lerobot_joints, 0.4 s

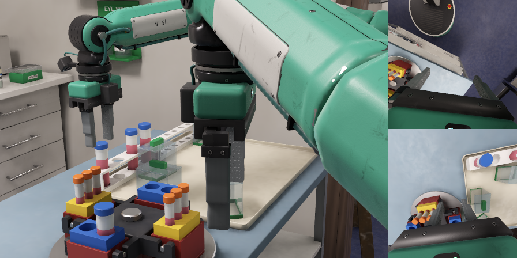R joints 103 24 -105 73 -76 84 64, 707 -137 1034, -1 0 -100, -30 -95 0, 46. L joints 107 75 -80 133 -69 105 -118, 379 328 1133, 0 0 -100, 0 100 0, 110. Torso joints 640. Base. Camera 306 843 1354, 20 -94 -28, -98 -20 -2
{"right_j1.pos": 102.7, "right_j2.pos": 23.6, "right_j3.pos": -105.1, "right_j4.pos": 72.6, "right_j5.pos": -75.8, "right_j6.pos": 84.4, "right_j7.pos": 64.2, "right_grip.pos": 41, "left_j1.pos": 106.6, "left_j2.pos": 74.6, "left_j3.pos": -80.5, "left_j4.pos": 133.0, "left_j5.pos": -69.0, "left_j6.pos": 105.2, "left_j7.pos": -118.4, "left_grip.pos": 100, "t1.pos": 640.0, "forward.pos": 0.0, "left.pos": 0.0, "turn_left.pos": 0.0}

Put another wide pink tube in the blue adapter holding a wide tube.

{"right_j1.pos": 101.6, "right_j2.pos": 28.3, "right_j3.pos": -107.0, "right_j4.pos": 64.7, "right_j5.pos": -76.0, "right_j6.pos": 84.5, "right_j7.pos": 51.7, "right_grip.pos": 41, "left_j1.pos": 106.5, "left_j2.pos": 74.6, "left_j3.pos": -80.5, "left_j4.pos": 133.0, "left_j5.pos": -69.0, "left_j6.pos": 105.2, "left_j7.pos": -118.4, "left_grip.pos": 100, "t1.pos": 640.0, "forward.pos": 0.0, "left.pos": 0.0, "turn_left.pos": 0.0}
